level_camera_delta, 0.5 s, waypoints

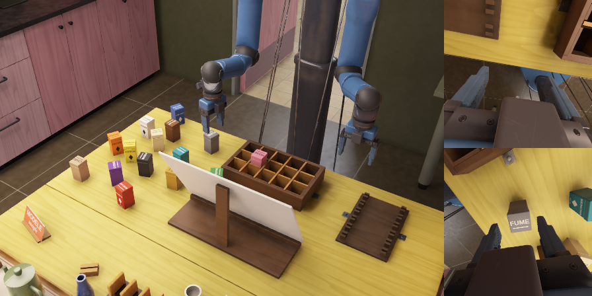R -33 953 1421, 1 100 0, -72 0 -70, 62. L 456 946 1231, 0 100 0, -84 0 54, 94. Base. Camera 1074, 0 60 80, 100 0 0

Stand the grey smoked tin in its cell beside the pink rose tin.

R493505506501501501500 L500500500 B500500500
